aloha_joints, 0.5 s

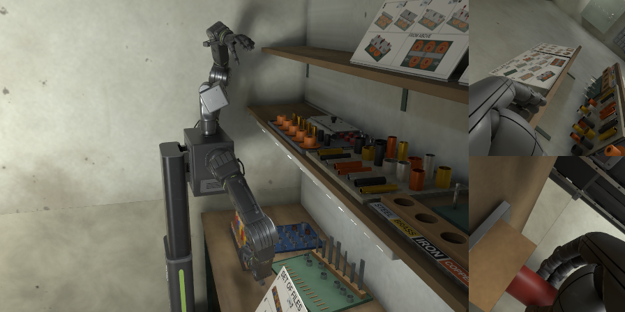R joints 23 65 -100 102 1 48 -73, 193 -131 882, 57 81 -12, -82 57 -1, 24, tips 13 20 104, 21 57 105, 6 57 106, -9 36 47, -18 35 43. L joints 157 21 -63 81 124 -65 25, 180 -84 1701, 30 -53 -80, -18 79 -59, 81, tips 13 10 103, 18 -89 104, 3 -90 105, -11 -90 102, -24 -88 86. Torso joints 850. Base. Camera -227 -1563 1816, 23 92 -32, 97 -25 -2
[2.732, 0.368, -1.092, 1.406, 2.170, -1.130, 0.429, 1.00, 0.013, 0.010, 0.103, 0.018, -0.089, 0.104, 0.003, -0.090, 0.105, -0.011, -0.090, 0.102, -0.024, -0.088, 0.086, 0.398, 1.137, -1.751, 1.778, 0.016, 0.846, -1.279, 0.30, 0.013, 0.020, 0.104, 0.021, 0.057, 0.105, 0.006, 0.057, 0.106, -0.009, 0.036, 0.047, -0.018, 0.035, 0.043, 0.850, 0.000, 0.000, 0.000]

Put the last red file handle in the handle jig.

[2.732, 0.369, -1.092, 1.406, 2.170, -1.130, 0.429, 1.00, 0.013, 0.010, 0.103, 0.018, -0.089, 0.104, 0.003, -0.090, 0.105, -0.011, -0.090, 0.102, -0.024, -0.088, 0.086, 0.400, 1.150, -1.754, 1.793, 0.011, 0.839, -1.274, 0.35, 0.013, 0.019, 0.105, 0.021, 0.059, 0.106, 0.006, 0.059, 0.106, -0.009, 0.036, 0.046, -0.018, 0.035, 0.043, 0.850, 0.000, 0.000, 0.000]
